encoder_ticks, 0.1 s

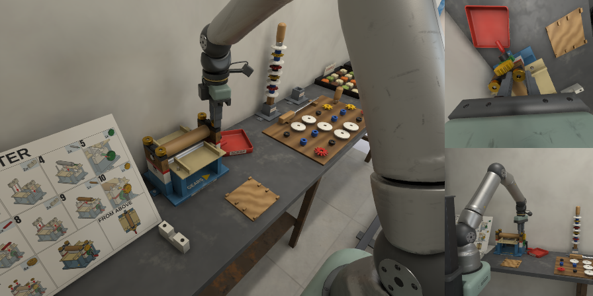R joints 22 33 9 94 -6 54 103, 568 -144 178, 0 0 -100, -91 41 0, 25. Torso joints 513. Base. Camera 111 284 569, 55 -56 -62, -70 -72 2
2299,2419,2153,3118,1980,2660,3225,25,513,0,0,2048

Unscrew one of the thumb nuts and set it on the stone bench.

2303,2419,2158,3118,1976,2660,3205,0,513,0,0,2048
